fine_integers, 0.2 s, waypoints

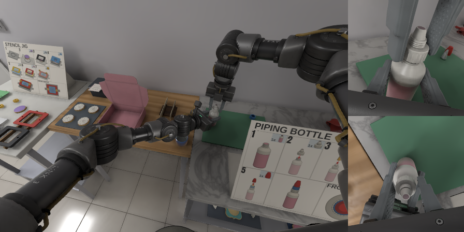R 604 -269 120, 0 0 -100, -52 -86 0, 38. L 606 -274 69, 43 -87 -26, -90 -44 0, 46. Camera 130 -11 592, 69 -9 -72, -13 -99 0
60364,-26936,12038,30246,-8397,23,3795,60604,-27418,6907,17671,-10961,13590,4557

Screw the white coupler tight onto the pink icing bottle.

60448,-26833,12071,31350,-1719,27,3795,60587,-27347,6914,17607,-11023,13538,4288
